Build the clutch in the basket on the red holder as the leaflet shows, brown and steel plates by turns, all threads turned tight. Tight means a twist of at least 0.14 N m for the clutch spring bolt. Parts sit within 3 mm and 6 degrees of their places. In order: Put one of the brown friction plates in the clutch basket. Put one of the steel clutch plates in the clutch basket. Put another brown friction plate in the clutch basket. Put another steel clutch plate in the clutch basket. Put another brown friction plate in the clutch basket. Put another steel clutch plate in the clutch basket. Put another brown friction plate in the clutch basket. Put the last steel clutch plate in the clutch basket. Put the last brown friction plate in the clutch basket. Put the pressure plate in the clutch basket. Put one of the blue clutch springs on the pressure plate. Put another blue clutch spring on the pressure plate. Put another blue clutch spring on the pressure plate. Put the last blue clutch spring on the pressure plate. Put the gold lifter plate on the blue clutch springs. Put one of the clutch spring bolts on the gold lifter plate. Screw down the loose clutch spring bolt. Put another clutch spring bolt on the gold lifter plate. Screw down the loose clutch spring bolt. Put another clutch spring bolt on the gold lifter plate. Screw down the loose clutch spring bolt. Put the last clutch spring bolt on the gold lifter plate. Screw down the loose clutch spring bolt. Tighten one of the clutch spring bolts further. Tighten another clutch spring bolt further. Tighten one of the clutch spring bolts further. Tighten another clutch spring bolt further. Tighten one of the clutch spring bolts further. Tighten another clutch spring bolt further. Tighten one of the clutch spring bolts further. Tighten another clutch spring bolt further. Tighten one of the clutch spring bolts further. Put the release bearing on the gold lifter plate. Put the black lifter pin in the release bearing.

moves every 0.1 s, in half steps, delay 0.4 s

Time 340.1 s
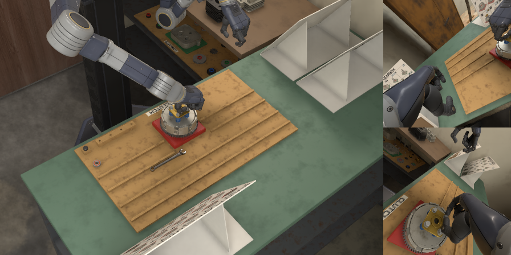C550 R505798521503600502582497557000t518535606i520556609m507544566r490540559l479539553e427698495 L543775582500600500439500579024t516480606i516426608m506456574r490460566l478461559e488782630

R497500503500570500500e551474529
R498500501498570500500e540496520
R496500501498568501500r500502499l500501499e529514509
R495500503500568502500e514536495
R495502503500570500500e507556487
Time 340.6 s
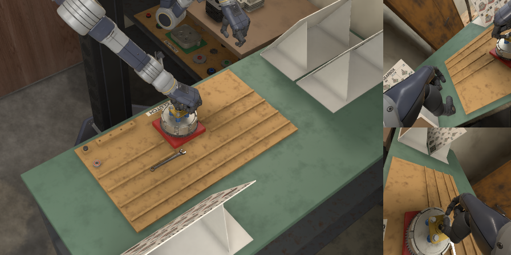C550 R505798521504600500600496495000t517535606i520555608m507545563r490541557l478541552e435685501 L543775582500600500439500579024t516480606i516426608m506456574r490460566l478461559e488782630

R495502503500570500500
R495502503500568502500
R497502505500568502500
R497502505500568500500e540536520
R497502505500568500500
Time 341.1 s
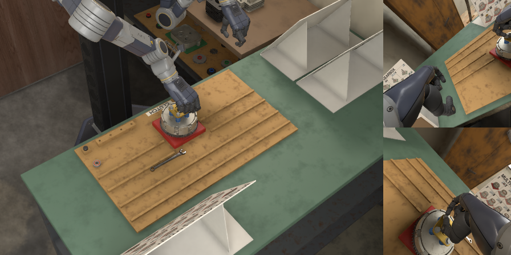C550 R504798520503600498575496434000t518535606i520555608m507545563r490543556l478542551e440691502 L543775582500600500439500579024t516480606i516426608m506456574r490460566l478461559e488782630

R497502503500570500500e538534523
R499500504502570500500 Le500496502
R499500504500568500500
R499502504500568500500
R499502504500568500500e523532522
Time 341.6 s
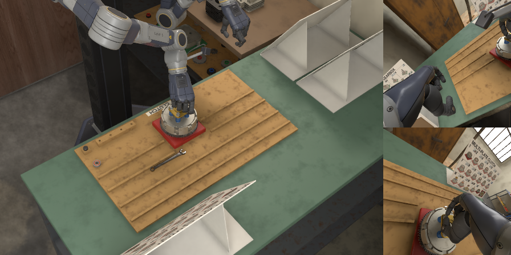C550 R503798521501600496519496402000t518535606i520556608m507545563r490543556l478542551e450702506 L543775582500600499439500579024t516480606i516426608m506456574r490460566l478461559e488783630

R499502504500568500500
R499502504500568500500
R500500502500568498500e516528518
R500500502500566498500
R500500502500546500500
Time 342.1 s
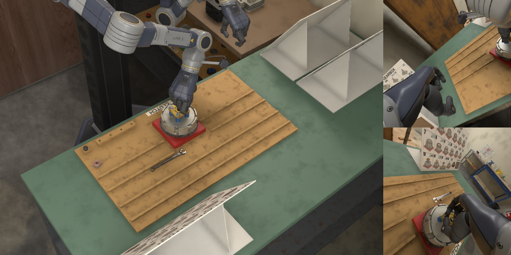C550 R503798521498600497455496411000t518535606i520556608m507545563r490543556l478542551e458710512 L543775582500600500439500579024t516480606i516426608m506456574r490460566l478461559e488782630

hold
hold
Rt501506497i501492495
R498500500498496500500t500502499i500497498
R498500500498488500500t500499500i500501500
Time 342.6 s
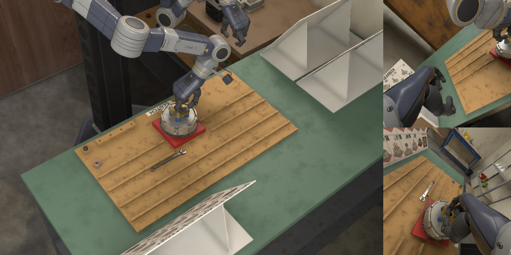C550 R503798522496600499415496447000t518535606i520556608m507545563r490543556l478542551e462717517 L543775582500600500439500579024t516480606i516426608m506456574r490460566l478461559e488782630

R498500500500478500500t500498500i500502500
R498500500500452500500t500496501i500503500e494478490
R498500500500428500500t500495501i500504500
R498498500500418500500t500497500i499507500m500499504r500498504l500499503e482464479
R498498500500416498500i499505500m500500506r500499504 Le502500499
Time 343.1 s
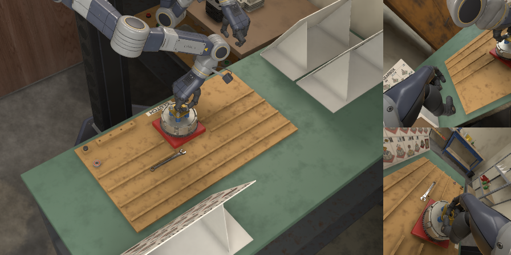C550 R503798522497600498419496441001t518535606i519556608m507545563r490543556l478542551e462717517 L543775582500600499439500579024t516480606i516426608m506456574r490460566l478461559e488782630

R498498500500416498500i499503500m500500506r500498507l501498506
R496500499500416500500m499500506r500500504l501499503e466462471
R499498498500416500500m499499505r500501503l500500503
R498498500500416500500r500500502l500500502
R498500501500418500500e438482460
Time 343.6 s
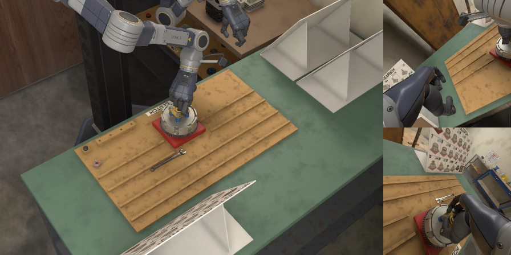C550 R504798521499600497477497403009t518530606i519564608m507545568r490542559l478541553e458709512 L543775582500600499439500579024t516480606i516426608m506456574r490460566l478461559e488782631

R498498500500418498500m500500501e420502456
R499500498500416498500t499500500r500499501l501500501e406512455
R499500498500416498500t499500501
R500498498500418498500r500499501e448464485
R502498499500418498500r500500501l500499501
